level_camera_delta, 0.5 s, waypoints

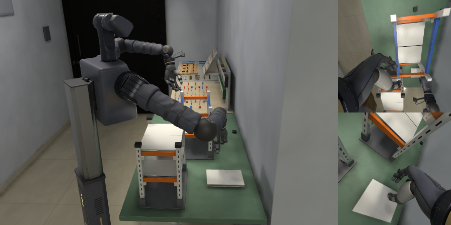R 221 762 1414, 1 96 -29, 12 28 95, 40, tips 15 19 124, 24 74 125, 6 74 126, -10 40 66, -21 39 60. L 43 495 1720, 41 48 -77, 27 -87 -40, 40, tips 15 -19 124, 24 -74 125, 7 -74 125, -10 -40 66, -21 -39 60. Base. Camera 903, -1 36 93, 100 4 0

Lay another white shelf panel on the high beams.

R527574495511520509501t500500500m500501500r500500499l500500500 L500500500500500500499t500500500i500500500m500500500r500500500l500500500
